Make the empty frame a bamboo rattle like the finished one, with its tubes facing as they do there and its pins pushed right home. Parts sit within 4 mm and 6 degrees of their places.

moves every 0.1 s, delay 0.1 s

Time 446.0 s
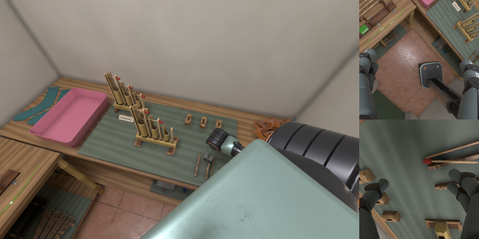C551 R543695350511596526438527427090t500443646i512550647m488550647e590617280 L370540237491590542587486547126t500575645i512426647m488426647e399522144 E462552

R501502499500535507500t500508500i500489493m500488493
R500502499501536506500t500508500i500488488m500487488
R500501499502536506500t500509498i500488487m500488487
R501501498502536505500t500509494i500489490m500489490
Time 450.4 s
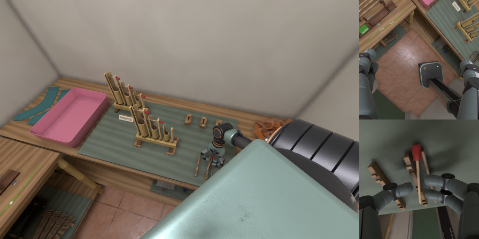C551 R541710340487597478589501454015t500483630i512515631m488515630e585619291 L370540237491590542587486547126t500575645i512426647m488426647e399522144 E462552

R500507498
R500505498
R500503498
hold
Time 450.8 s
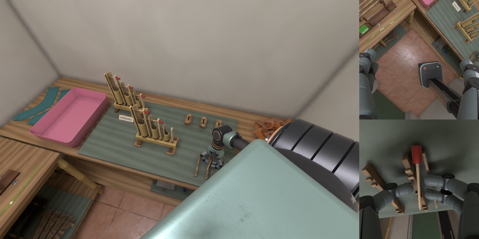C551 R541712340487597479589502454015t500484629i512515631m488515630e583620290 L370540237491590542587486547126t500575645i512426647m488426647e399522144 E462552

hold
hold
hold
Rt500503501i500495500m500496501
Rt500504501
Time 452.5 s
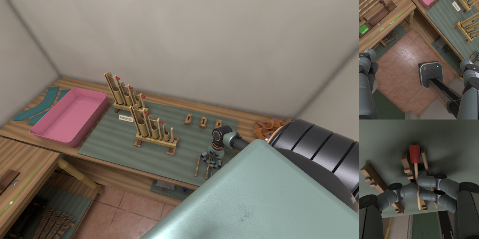C551 R541712340487597479589502454000t500490629i512505630m488506630e584620290 L370540237491590542587486547126t500575645i512426647m488426647e399522144 E462552

R501491499
R501487500t500502499
R501484500i500498499
R501485499
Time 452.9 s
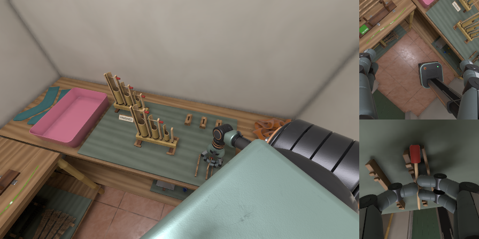C551 R541707340487597479589502454000t500490629i512505630m488506630e587617291 L370540237491590542587486547126t500575645i512426647m488426647e399522144 E462552

R501488499
hold
R500497499
hold
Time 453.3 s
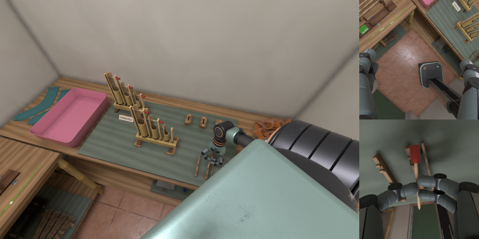C551 R541704340487597479589502454000t500490629i512505630m488506630e589616291 L370540237491590542587486547126t500575645i512426647m488426647e399522144 E462552

hold
R501499500500497500500
R500499501501493500500
R499498502501487500500
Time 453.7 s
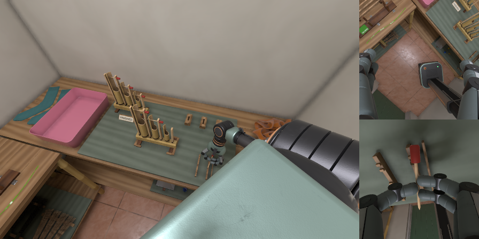C551 R541703340488597478591502458000t500490629i512505630m488506630e589616291 L370540237491590542587486547126t500575645i512426647m488426647e399522144 E462552

R498496502501481499500
R496495502502474499500
R496495502502468499500
R496494502502465499500
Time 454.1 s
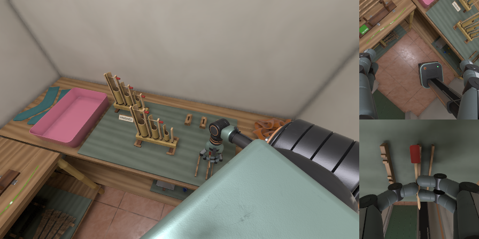C551 R540702341497598478600501494000t500490629i512505630m488506630e584619292 L370540237491590542587486547126t500575645i512426647m488426647e399522144 E462552

R496494503502464499500
R495494503501463499500
R495495503500462499500
R496495503498463499500
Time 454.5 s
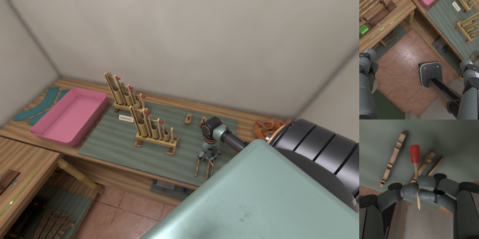C551 R538700342510598482589500546000t500490629i512505630m488506630e577623291 L370540237491590542587486547126t500575645i512426647m488426647e399522144 E462552

R496495503497463499500
R496495503496463499500
R496496502496463499500
R496496502496463500500
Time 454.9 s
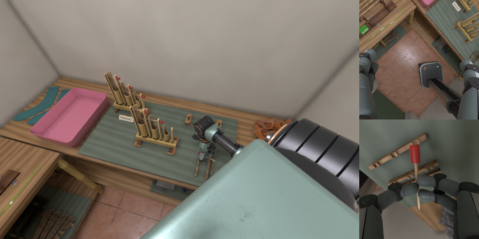C551 R536698344521597485554502584000t500490629i512505630m488506630e570626290 L370540237491590542587486547126t500575645i512426647m488426647e399522144 E462552

R496495503495462500500
R496495503494463500500
R496496504494463500500
R496496504494464500500t500503498m500499500
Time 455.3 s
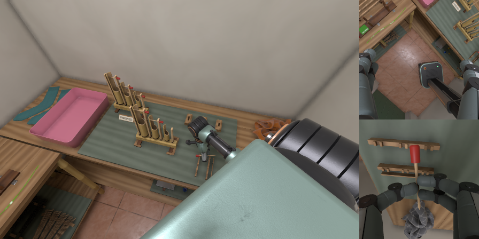C551 R534696346528596490503510600000t500490629i512505630m488506630e565628288 L370540237491590543587486547126t500575645i512426647m488426647e399522144 E462552

R495495504493463500500
R495495504493463499500
R495495504493464499500i500497499
R495495504493464500500
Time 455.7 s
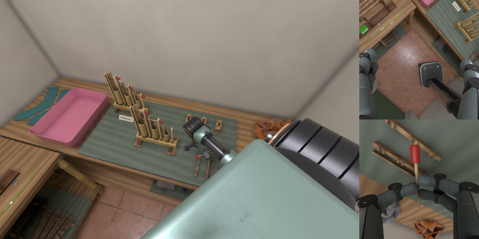C551 R532694348532595497452519586000t500490629i512505630m488506631e561629287 L370540236491590542587486547126t500575645i512426647m488426647e399522144 E462552

R494494505493463501500
R493493505493463500500
R493493506493463500500
R493493507493463500500
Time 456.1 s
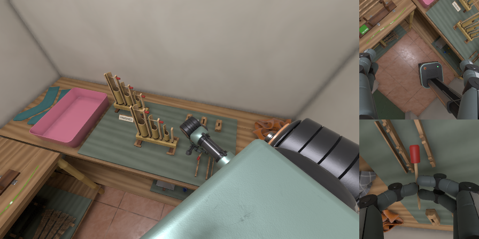C551 R529692350532595504415526546000t500490629i512505631m488506631e559630285 L370540236491590542587486547126t500575645i512426647m488426647e399522144 E462552

R492492507494464500500
R491490507494463500500
R490489508495463499500i500497498
R489488509496463499500
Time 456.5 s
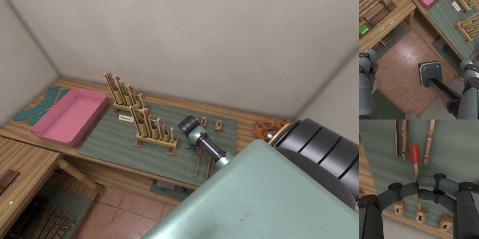C551 R525688354528595512404529494000t500490629i512505631m488506631e558630284 L370540236491590542587486547126t500575645i512426647m488426647e399522144 E462552

R489487509496463499500
R489486509497463499500
R488486510498463499500
R487485511499463498500
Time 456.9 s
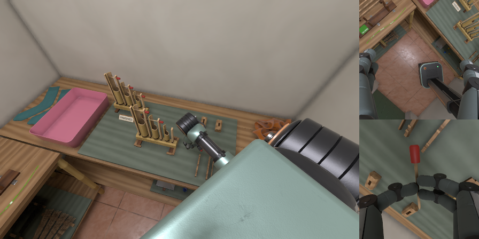C551 R519683358521596521422529445000t500490629i512505631m488506631e558630284 L370540236491590542587486547126t500575645i512426647m488426647e400522144 E462552

R486484512500463497500
R487484511501465496500
R487485510501468497500
R486490508501476498500
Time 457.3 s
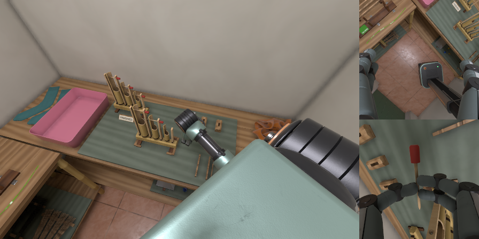C551 R513676363512595530460532414000t500490629i512505631m488506631e557630285 L370540236491590543587486547126t500575645i512426647m488426647e400522144 E462552

R485495508500483498500
R486500506500490499500
R487502504
R492503501
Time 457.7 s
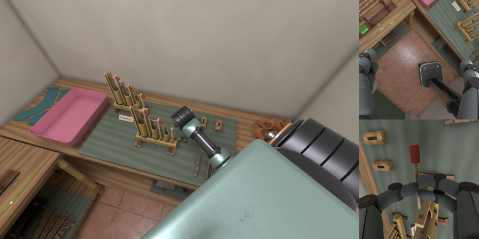C551 R506676366508594532475533409000t500490629i512505631m488506631e552631286 L370540236491590542587486547126t500575645i512426647m488426647e400522144 E462552

hold
hold
hold
hold
